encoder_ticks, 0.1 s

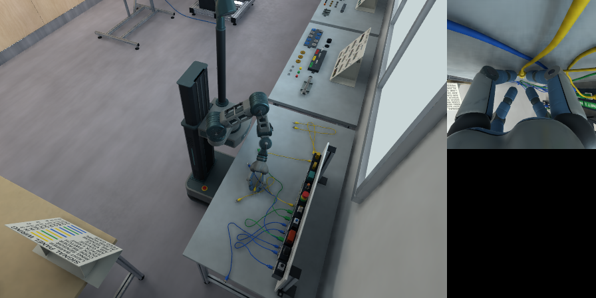R joints 91 -118 49 127 54 18 53, 359 -305 30, 11 -80 -58, 76 -31 57, 33, tips 0 -26 158, 25 0 157, 0 26 158, -26 0 157. Torso joints 579. Base. Camera 505 -1027 1385, -25 54 -81, 91 41 -1
3082,707,2603,3495,2658,2251,2647,33,0,-26,158,25,0,157,0,26,158,-26,0,157,579,0,0,2048

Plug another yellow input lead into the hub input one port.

3082,707,2609,3493,2655,2248,2651,23,0,-21,158,21,0,157,0,21,158,-21,0,157,579,0,0,2048
